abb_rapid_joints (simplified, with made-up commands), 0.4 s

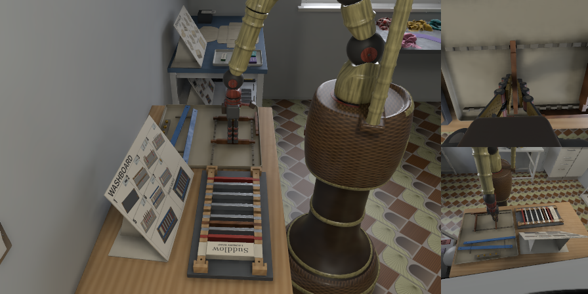R joints -11 23 46 94 -1 17 -2, 498 92 38, 0 -1 -100, 25 -97 1, 12. Torso joints 322. Base. Camera 154 1376 950, 24 -77 -59, -96 -29 -1
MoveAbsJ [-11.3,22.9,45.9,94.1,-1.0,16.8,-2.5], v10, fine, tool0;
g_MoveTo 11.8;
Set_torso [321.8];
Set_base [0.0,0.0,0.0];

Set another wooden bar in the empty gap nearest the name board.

MoveAbsJ [-11.3,22.3,45.7,94.6,-1.0,17.2,-2.5], v10, fine, tool0;
g_MoveTo 0.3;
